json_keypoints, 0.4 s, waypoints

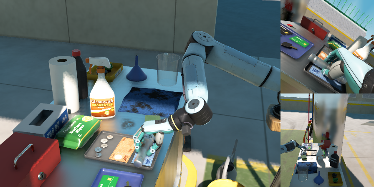R 722 358 34, 33 16 -93, 93 10 35, 22, tips 15 28 124, 21 65 126, 4 65 125, -13 63 122, -27 63 109. Camera 475 1255 721, 25 -86 -45, -96 -28 0
{"arm": {"points": [682.2, 338.9, 146.0, 702.2, 356.4, 27.1, 741.6, 360.5, 41.8], "thumb": [15.5, 27.5, 124.1], "index": [21.2, 65.1, 125.7], "middle": [4.1, 64.6, 125.1], "ring": [-12.7, 63.3, 121.9], "little": [-27.0, 62.7, 108.8]}}

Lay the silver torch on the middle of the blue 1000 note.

{"arm": {"points": [681.4, 338.9, 145.8, 700.3, 355.9, 26.4, 741.9, 360.4, 42.0], "thumb": [15.5, 26.5, 124.1], "index": [21.2, 66.1, 125.7], "middle": [4.1, 65.6, 125.1], "ring": [-12.7, 65.6, 122.1], "little": [-27.0, 64.8, 108.8]}}
